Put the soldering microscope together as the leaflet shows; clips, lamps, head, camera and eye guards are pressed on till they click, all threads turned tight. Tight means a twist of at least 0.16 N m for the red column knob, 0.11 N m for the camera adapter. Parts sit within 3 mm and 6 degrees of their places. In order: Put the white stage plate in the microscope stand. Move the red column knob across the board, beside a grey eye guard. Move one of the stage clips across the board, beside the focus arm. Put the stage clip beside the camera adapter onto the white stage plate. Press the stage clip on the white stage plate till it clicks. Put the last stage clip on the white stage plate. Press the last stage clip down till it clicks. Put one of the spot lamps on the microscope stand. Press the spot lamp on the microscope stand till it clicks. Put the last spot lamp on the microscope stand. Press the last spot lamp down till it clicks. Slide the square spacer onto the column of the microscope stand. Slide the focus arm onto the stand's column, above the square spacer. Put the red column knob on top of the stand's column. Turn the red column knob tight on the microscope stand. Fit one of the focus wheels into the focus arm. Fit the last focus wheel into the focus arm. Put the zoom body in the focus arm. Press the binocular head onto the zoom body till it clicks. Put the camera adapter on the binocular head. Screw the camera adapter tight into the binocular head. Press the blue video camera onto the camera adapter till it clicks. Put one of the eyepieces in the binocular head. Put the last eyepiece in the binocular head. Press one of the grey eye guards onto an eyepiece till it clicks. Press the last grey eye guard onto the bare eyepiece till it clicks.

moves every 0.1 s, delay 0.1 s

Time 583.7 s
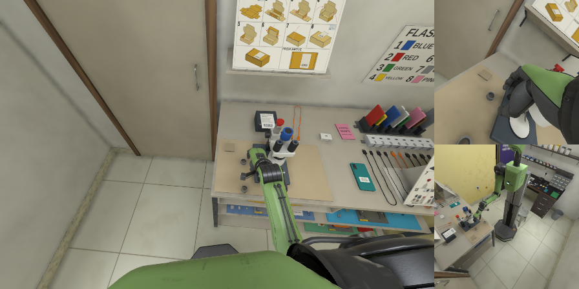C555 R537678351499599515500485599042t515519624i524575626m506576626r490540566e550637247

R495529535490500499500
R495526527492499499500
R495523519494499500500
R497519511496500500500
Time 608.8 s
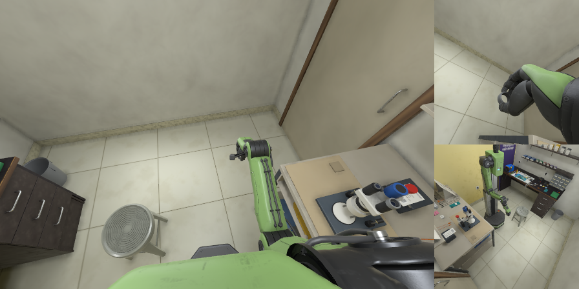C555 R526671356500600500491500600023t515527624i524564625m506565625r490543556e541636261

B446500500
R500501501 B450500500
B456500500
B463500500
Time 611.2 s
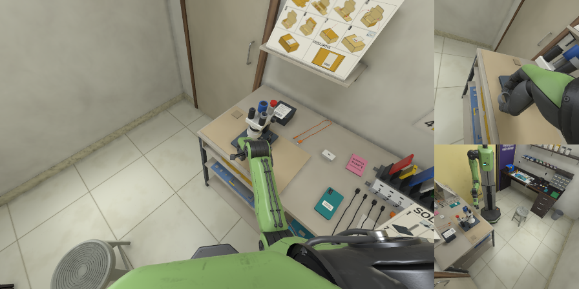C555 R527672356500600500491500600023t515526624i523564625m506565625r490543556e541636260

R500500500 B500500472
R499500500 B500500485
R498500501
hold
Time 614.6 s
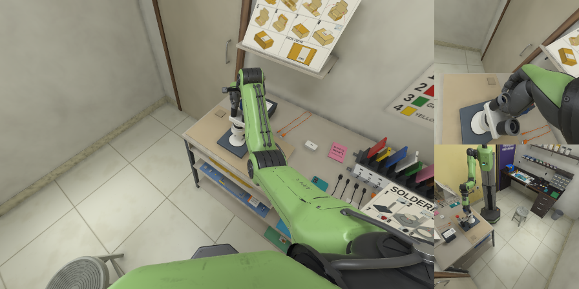C555 R518634399501600501485500599023t514526624i523564625m506565625r490543556e533608306

R500504500
R500504500
R500504500
R500504500
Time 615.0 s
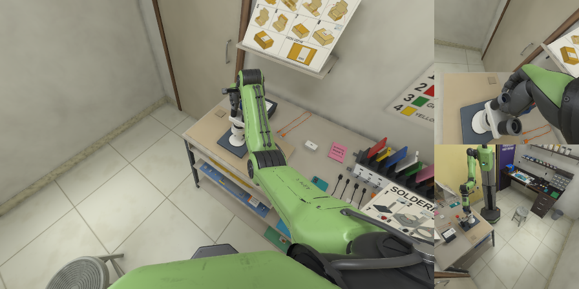C555 R518636399501600500485500599023t514526624i523564625m506565625r490543556e533608306

hold
R500502500t503528490
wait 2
R500503500
R500505500
R500506500
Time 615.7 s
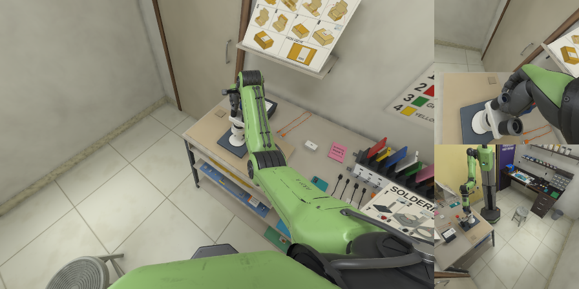C555 R518636399501600501486499599023t514526624i523564625m506565625r490543556e533608306

R500508500
R500510500
R500511500
R500513500t504527491
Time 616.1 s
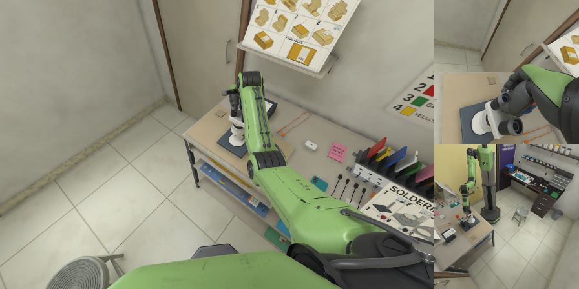C554 R518637400501600502486499599023t514526624i523564625m506564625r490543556e534608307

R500515500
R500516500
R501517500
R501518500
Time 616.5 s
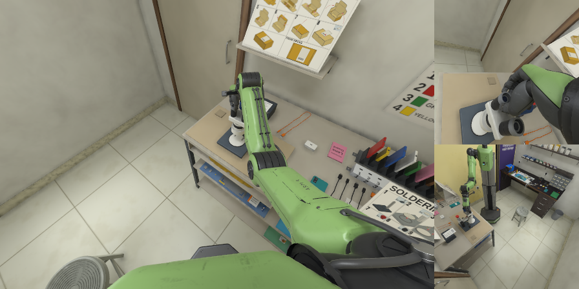C554 R518637400501600502485498599023t514526624i523564625m505564625r490543556e534608307

R501517500
hold
hold
R500502504500500500500
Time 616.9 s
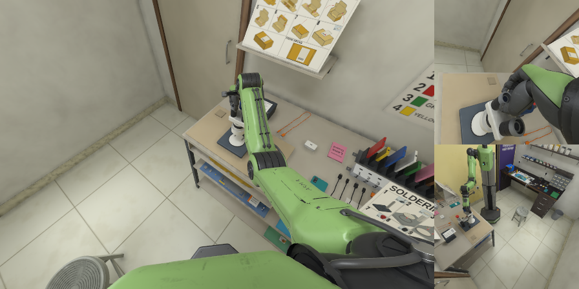C554 R518638401501600502485498599023t514526624i523563625m505564624r490543556e534608307

hold
R500504503
hold
hold
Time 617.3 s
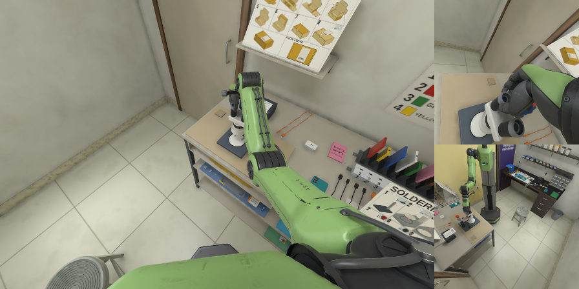C555 R518637400501600503485497599023t515525624i523563625m505563625r490543556e533608306

hold
hold
R500501501
R500501501
hold
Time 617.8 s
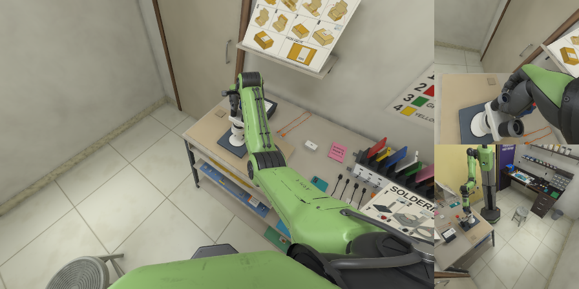C555 R518637400501600503485498599023t515525624i523563625m505563625r490543556e533608306

hold
hold
R500500501
Rt502528491i499487496m500488495
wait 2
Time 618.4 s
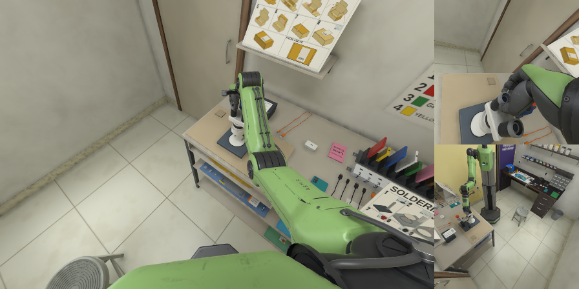C555 R518637400501600502485498599023t515525624i523563625m505563625r490543556e533608306

Rt501517495i498492497m500492497
Rt500503500i499499500m500499500
Rt500499500i499501500m500501500
Rt500498500i500503500m500503500
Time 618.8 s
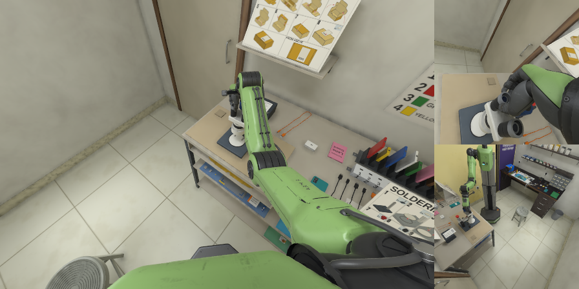C555 R518637400501600502485498599025t515523624i524564625m506564625r490543556e533608306

Rt500498500i500504500m500504500
Rt500496500i500507500m500507500r500499502
Rt500496500i500507500m500507500r500499505
Rr500497506
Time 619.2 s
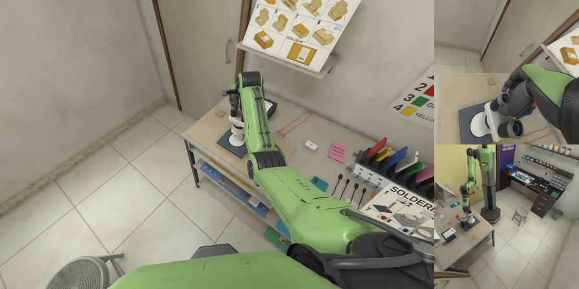C555 R518637400501600502485498599032t515521625i524568625m506568625r490543556e533608306

Rt501500500r500498506
Rt501502500m501501500r500499505
Rr500500504
hold
